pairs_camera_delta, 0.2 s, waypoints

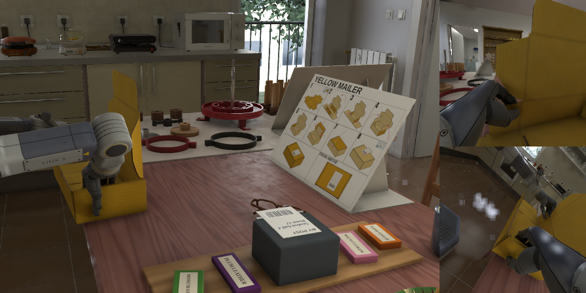R -276 139 1032, -4 94 34, -45 -33 83, 19, tips 16 39 123, 22 74 125, 4 74 124, -12 73 121, -27 88 109. L -293 23 1293, 65 71 -27, -75 58 -31, 0, tips 16 -41 124, 21 -55 126, 6 -51 124, -12 -49 122, -27 -50 109. Base. Camera 1219, 1 -96 -30

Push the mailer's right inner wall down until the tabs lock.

R: position x=+0 y=+2 z=+1 rotation rx=-2.7 ry=+0.0 rz=-1.3 grip=-15 thumb thumb_x=-2 thumb_y=+28 thumb_z=-13 index index_x=-1 index_y=-12 index_z=-2 middle middle_x=+1 middle_y=-4 middle_z=+0 ring ring_x=+0 ring_y=-2 ring_z=+0 little little_x=+0 little_y=+1 little_z=+0 | L: position x=+1 y=+3 z=-3 rotation rx=+0.0 ry=+0.4 rz=+0.1 grip=+1 thumb thumb_x=-4 thumb_y=-23 thumb_z=-11 index index_x=-2 index_y=+24 index_z=-12 middle middle_x=-1 middle_y=+9 middle_z=-5 ring ring_x=+0 ring_y=+0 ring_z=+0 little little_x=+0 little_y=-1 little_z=+0 | base forward=+0 left=+0 turn_left=+0.0
